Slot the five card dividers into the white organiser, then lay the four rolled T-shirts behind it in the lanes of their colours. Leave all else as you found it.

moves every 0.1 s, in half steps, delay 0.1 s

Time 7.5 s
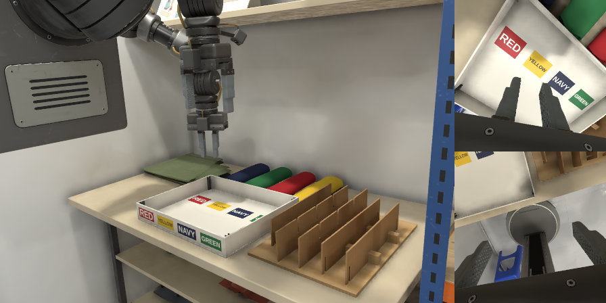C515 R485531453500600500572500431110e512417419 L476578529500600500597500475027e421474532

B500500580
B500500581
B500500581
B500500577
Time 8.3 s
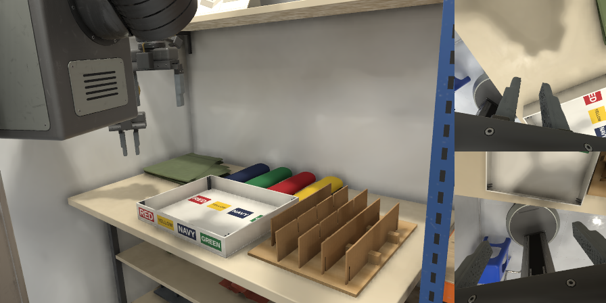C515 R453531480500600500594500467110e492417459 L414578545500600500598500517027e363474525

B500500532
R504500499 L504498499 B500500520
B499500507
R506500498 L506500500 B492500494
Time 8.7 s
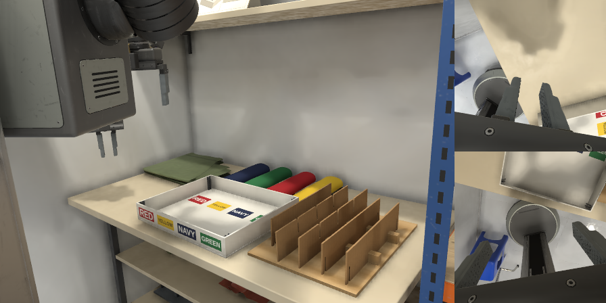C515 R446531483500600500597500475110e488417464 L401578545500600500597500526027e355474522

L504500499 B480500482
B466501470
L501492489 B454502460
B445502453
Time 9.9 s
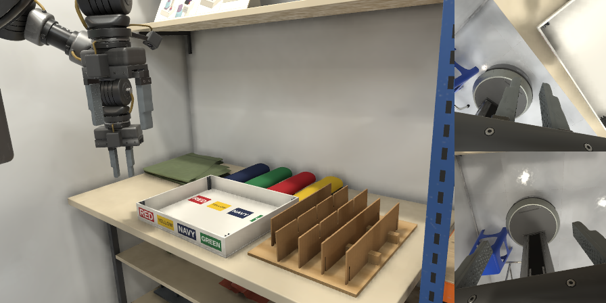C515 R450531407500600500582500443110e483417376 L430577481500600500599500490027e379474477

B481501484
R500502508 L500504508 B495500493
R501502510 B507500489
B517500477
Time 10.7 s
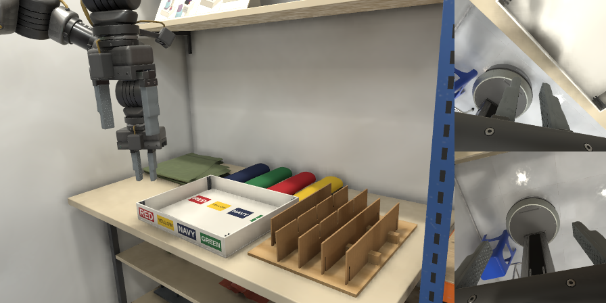C515 R463531403500600500573500431110e494417366 L454577478500600500597500476027e408474483

B553497425
B555496420
B556496418
B554496421
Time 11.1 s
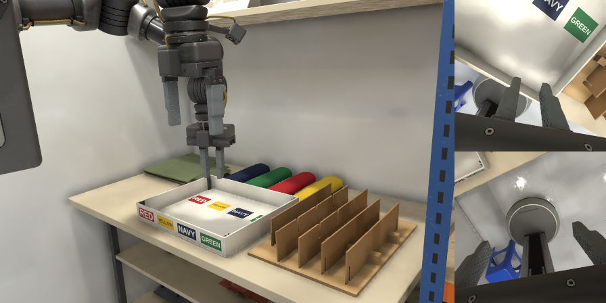C515 R491532400500600500556500417110e513417356 L499578475500600499589500455027e455474489

B553496425
B547497432
B541497441
B532498454
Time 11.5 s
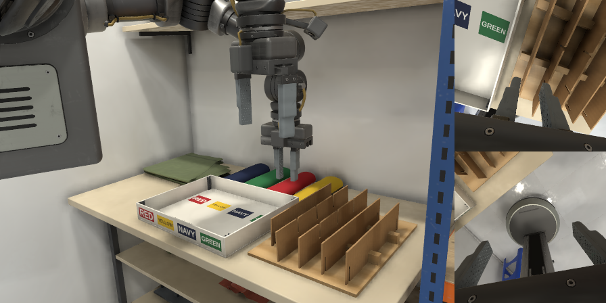C515 R517532390500600500538500408110e527417344 L539578462499600500578500438027e497474486

B524498467
L494496502 B514499482
R492496500 L492496502
R493498504 L493498504
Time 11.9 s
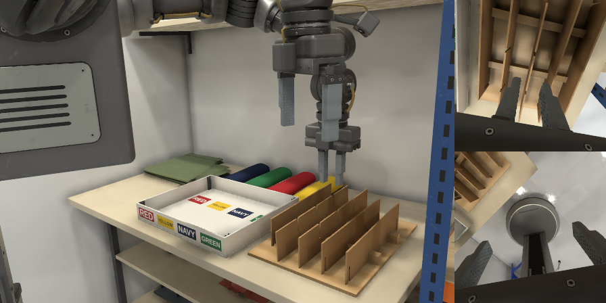C515 R527532384500600500530500405110e532417340 L555578455499600500572500431027e511474483

hold
hold
hold
R505500496
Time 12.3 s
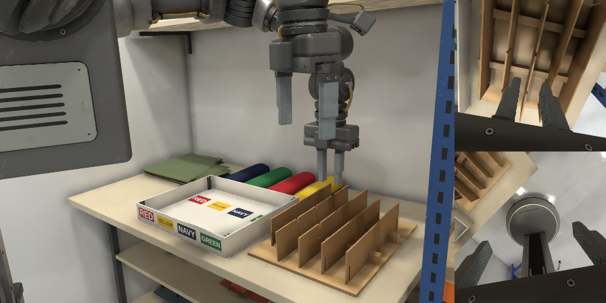C515 R525531386500600500530500405110e532417340 L554577456500600500573500431027e511474483

hold
hold
hold
hold
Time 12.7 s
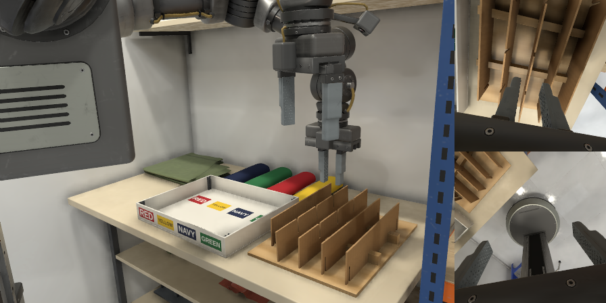C515 R526531385500600500530500405110e532417340 L554578456500600500573500431027e511474483

hold
L509506508
L517518516500498500497
L524544522
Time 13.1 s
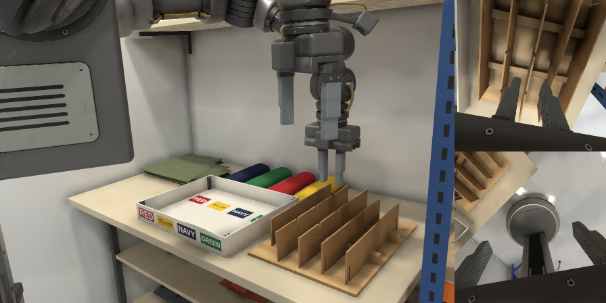C515 R526531385500600500530500405110e532417340 L555578456500600500573500431027e511475483

L526572523502496499500e512572484
L518592517
L509594508
L503570501
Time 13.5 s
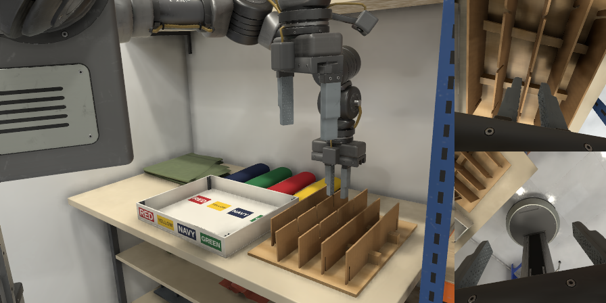C515 R526531385500600500530500405110e531417340 L559593460499600500574501433024e513490479

L497542499
L497520499
L499508498499500498476
hold
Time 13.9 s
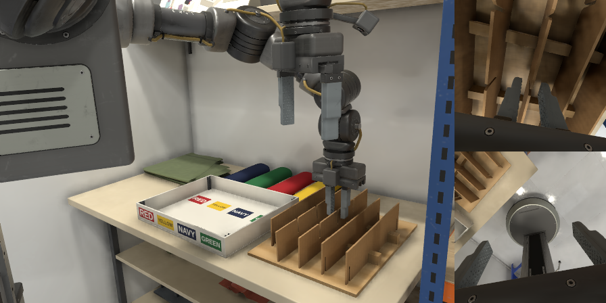C515 R526531385500600500530500405110e532417340 L559601460500600500574500433024e513494478

hold
L500500500
L500498500
L500486500
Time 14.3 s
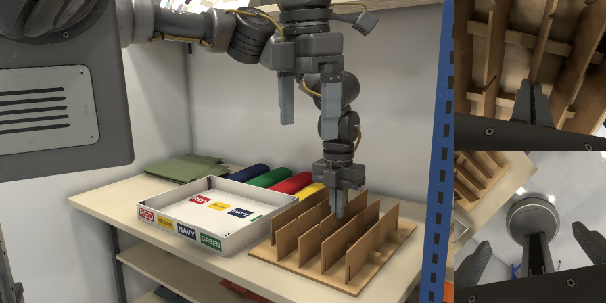C515 R526531385500600500530500405110e532417340 L560601460500600500574500433003e513494478

L500466500
L500430500
L499404503
L495402506501496502500
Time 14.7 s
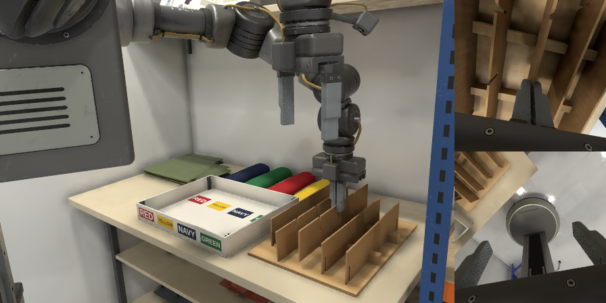C515 R526531385500600500530500405110e532417340 L560592460501600500574500433003e512486481

L486424515499490503500
L464458545498470501500
Re501500502 L441484579498448501500e443484587
L421498604498432501500e425494603
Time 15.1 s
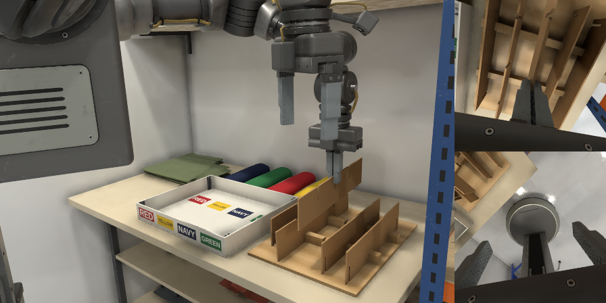C515 R526531385500600500530500405110e532417340 L555579466500600500582500443003e505479492

L412500615498426501500
L410500614498424501500
L410500614498424501500
L413500611498424501500
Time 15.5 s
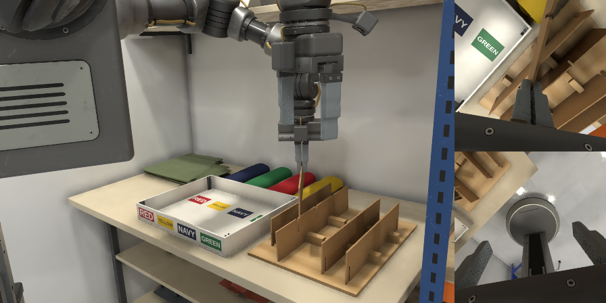C515 R526531385500600500530500405110e532417340 L539579488501600499600499491003e487480512

L414500613498424501500e394502571
L414504613498424501500e395506560
L414510613498426501500e398508551
L418526605498430501500e412518540
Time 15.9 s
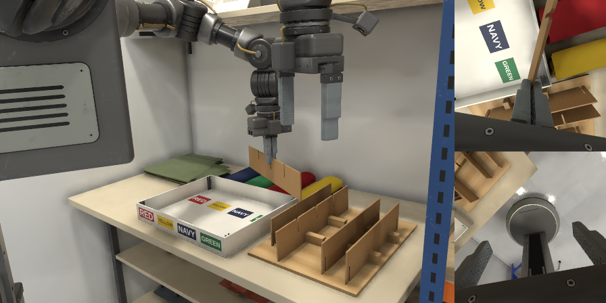C515 R526531385500600500530500405110e532417340 L522580511502600497591500542003e466481525

L428536592500438500500
L455532558500460500500
L479520527500482500500
L498508507
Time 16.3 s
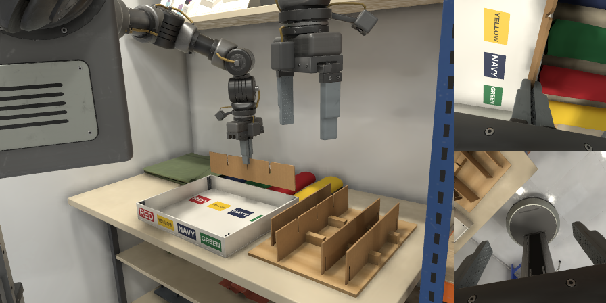C515 R525531385500600500530500405110e532417340 L510586527502600497570500571003e456485529

L500502500
L499500498502500499500
hold
L500500500500500500500
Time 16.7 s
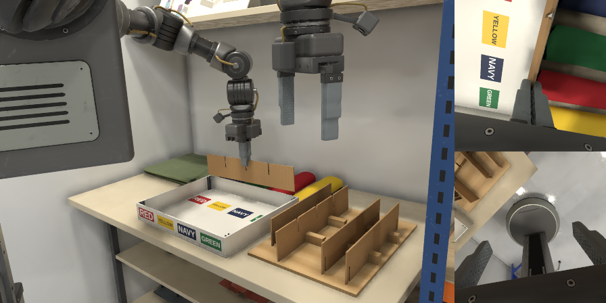C515 R526531385500600500530500405110e532417340 L509586527503600498569499572003e455485529

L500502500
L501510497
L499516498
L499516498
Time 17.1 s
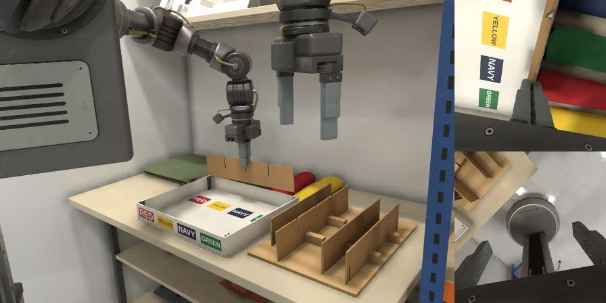C515 R526531385500600500530500405110e532417340 L509588527502600498569500572003e456486529

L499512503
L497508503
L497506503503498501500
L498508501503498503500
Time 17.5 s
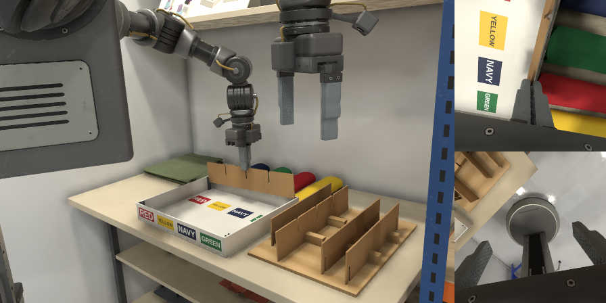C515 R526531385500600500530500405110e532417340 L509590527502600498569500572000e456487529

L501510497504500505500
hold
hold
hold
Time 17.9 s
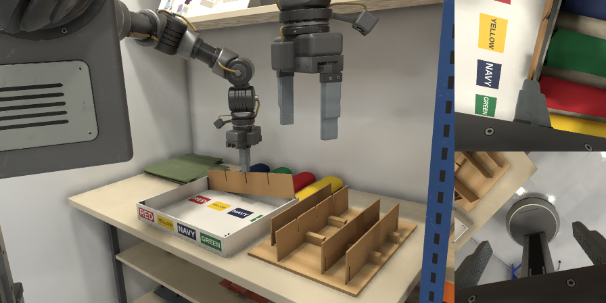C515 R526531385500600500530500405110e532417340 L509591527500600500569500572000e458488528

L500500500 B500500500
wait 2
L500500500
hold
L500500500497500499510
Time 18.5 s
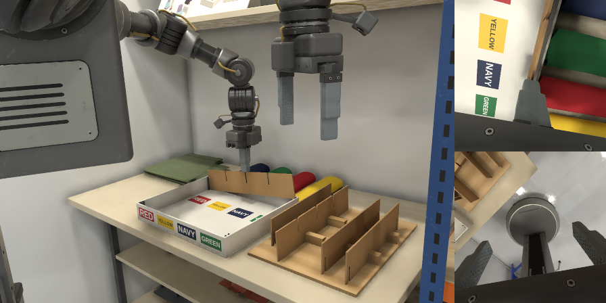C515 R526531385500600500530500405110e532417340 L509591527500600500569500572000e458487528

L498498501494500494500
L497496503490500488519
L495494504487500485500
L497494503488500487503
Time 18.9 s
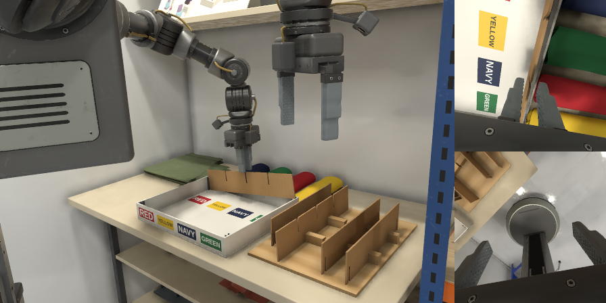C515 R526531385500600500530500405110e532417340 L509591528506600494569500572019e453488530

L499496503493500492500
L502502499
L501514497
L503522497
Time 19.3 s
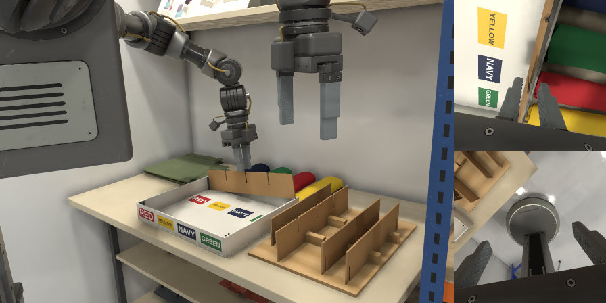C515 R526531385500600500530500405110e532417340 L508591528510599491569500572022e450488530

L503526497
L501522497
L499516498
hold
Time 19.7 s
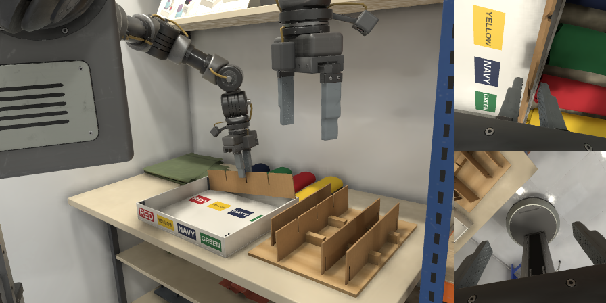C515 R526531385500600500530500405110e532417340 L509596528510599491569500572022e452491530

hold
L502498499500500500478
hold
hold
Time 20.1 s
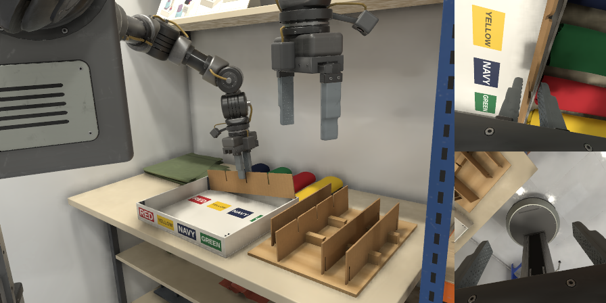C515 R526531385500600500530500405110e532417340 L509596527510599491569500572014e452491530

hold
hold
L500496500
L500492500
L500488500503500501500
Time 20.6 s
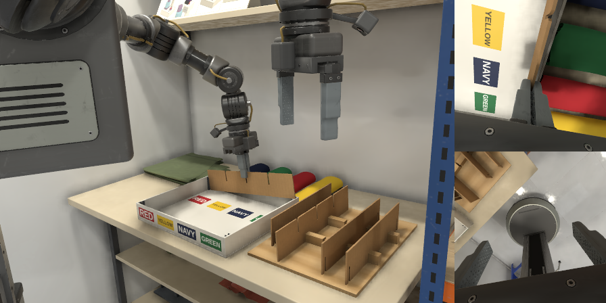C515 R526531385500600500530500405110e532417340 L509596528510599491569500572003e452491530

L499484498504500505500
L499480498506500506500
L500480500507500508500
L500482500506500506500
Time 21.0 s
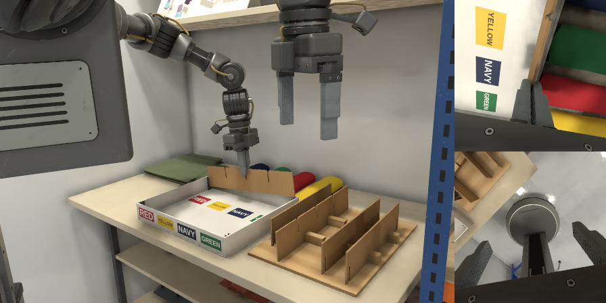C515 R526531385500600500530500405110e532417340 L509592527507600494569500572003e453489529

L502488499504500505500
L499492498503500503500
hold
hold
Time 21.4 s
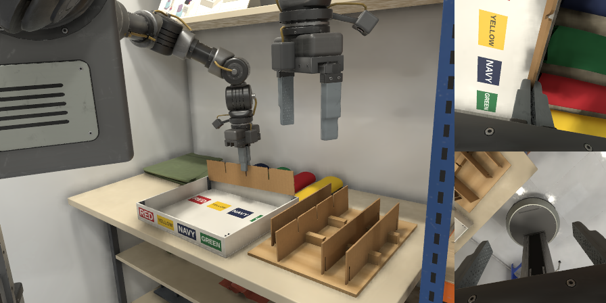C515 R526531385500600500530500405110e532417340 L509590527504600497569500572003e455488529

L500500500
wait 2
L498500501
L498502501503500501500
L498506501503500503500
